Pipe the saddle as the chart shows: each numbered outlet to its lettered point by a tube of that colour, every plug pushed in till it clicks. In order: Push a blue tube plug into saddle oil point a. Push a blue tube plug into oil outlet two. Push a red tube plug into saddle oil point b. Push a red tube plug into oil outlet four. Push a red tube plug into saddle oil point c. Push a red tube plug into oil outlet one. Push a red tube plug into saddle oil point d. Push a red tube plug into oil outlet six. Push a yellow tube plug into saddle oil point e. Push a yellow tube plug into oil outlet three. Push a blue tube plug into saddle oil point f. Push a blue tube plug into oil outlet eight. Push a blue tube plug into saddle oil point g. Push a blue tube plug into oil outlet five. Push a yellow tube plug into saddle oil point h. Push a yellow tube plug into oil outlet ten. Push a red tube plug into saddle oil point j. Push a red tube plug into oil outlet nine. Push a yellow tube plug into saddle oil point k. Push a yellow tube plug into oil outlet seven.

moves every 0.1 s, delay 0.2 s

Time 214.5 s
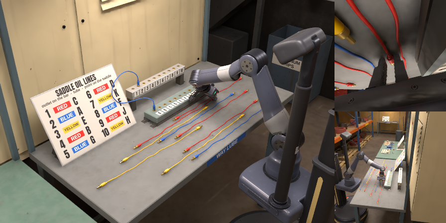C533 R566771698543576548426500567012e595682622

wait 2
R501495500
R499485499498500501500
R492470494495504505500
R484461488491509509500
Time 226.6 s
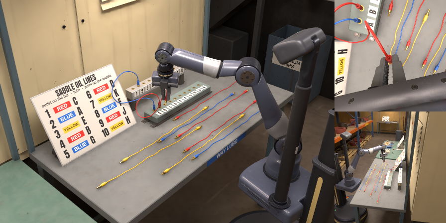C533 R505725625501599517599500489010e586681597

R490492558517473503500
R486494557516471504500
R483496557514470505500
R481498557512470507500
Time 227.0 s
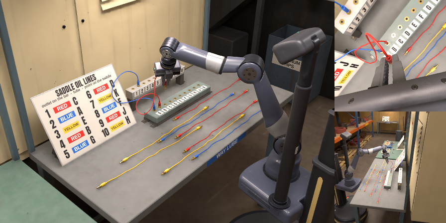C533 R502721650488591540596500528010e589679601

R480501556510469508500
R479504556509468508500
R478510555507468509500
R478515552506468509500
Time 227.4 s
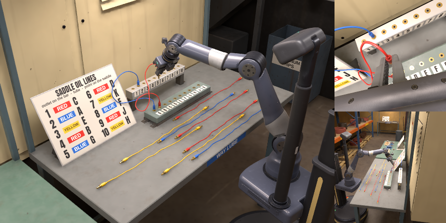C533 R493720674460581543574500568010e592679608

R481521542505469508500
R485524529503472507500
R490520517501480505500
R495513508501490503500
